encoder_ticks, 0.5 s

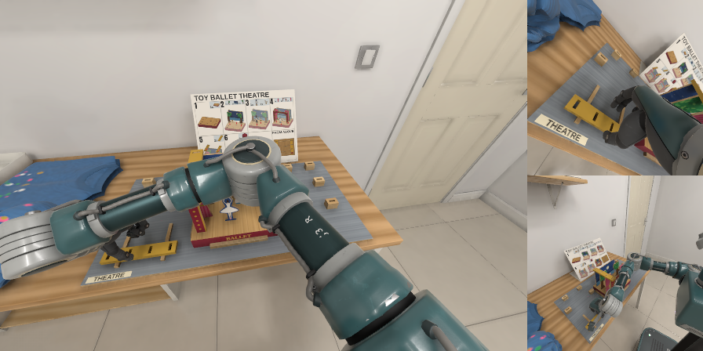R joints 94 -10 -96 89 58 -100 103, 475 210 65, 3 -11 -99, 99 -14 4, 48, tips 15 15 124, 24 78 126, 6 78 125, -10 40 66, -21 39 59. Torso joints 548. Base. Head -17 40. Camera 135 -25 499, 74 -22 -64, -29 -96 0
3119,1933,961,3061,2705,906,3224,48,15,15,124,24,78,126,6,78,125,-10,40,66,-21,39,59,548,0,0,2048,1855,2499

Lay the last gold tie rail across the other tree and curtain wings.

3118,1937,959,3065,2704,907,3224,48,15,15,124,23,78,126,6,78,125,-10,41,65,-22,39,58,548,0,0,2048,1856,2499
